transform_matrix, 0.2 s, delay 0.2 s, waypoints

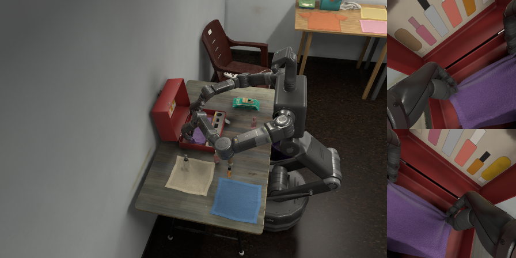R 602 -87 771, -14 8 -99, 99 2 -14, 0, tips 16 35 125, 21 50 126, 7 50 125, -12 47 121, -28 49 109. L 602 94 771, -14 -8 -99, -99 0 14, 0, tips 17 -36 126, 22 -52 126, 2 -48 125, -13 -47 122, -28 -49 109. Base. Camera 177 1463 2257, 20 -68 -71, -97 -24 -4
right matrix: -0.005 0.991 -0.137 0.602 0.996 0.017 0.084 -0.087 0.086 -0.136 -0.987 0.771; gripper: 0.000; thumb: 0.016 0.035 0.125; index: 0.021 0.050 0.126; middle: 0.007 0.050 0.125; ring: -0.012 0.047 0.121; little: -0.028 0.049 0.109
left matrix: 0.007 -0.991 -0.135 0.602 -0.997 0.004 -0.082 0.094 0.082 0.135 -0.987 0.771; gripper: 0.000; thumb: 0.017 -0.036 0.126; index: 0.022 -0.052 0.126; middle: 0.002 -0.048 0.125; ring: -0.013 -0.047 0.122; little: -0.028 -0.049 0.109
base: 0.000 0.000 0.000

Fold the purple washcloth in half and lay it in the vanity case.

right matrix: -0.007 0.992 -0.124 0.602 0.996 0.017 0.084 -0.087 0.086 -0.123 -0.989 0.771; gripper: 0.028; thumb: 0.015 0.024 0.124; index: 0.021 0.070 0.126; middle: 0.004 0.069 0.125; ring: -0.013 0.065 0.122; little: -0.029 0.068 0.109
left matrix: 0.007 -0.992 -0.123 0.602 -0.997 0.003 -0.082 0.094 0.082 0.123 -0.989 0.771; gripper: 0.027; thumb: 0.014 -0.024 0.124; index: 0.021 -0.068 0.124; middle: 0.004 -0.069 0.125; ring: -0.014 -0.065 0.122; little: -0.027 -0.071 0.109
base: 0.000 0.000 0.001
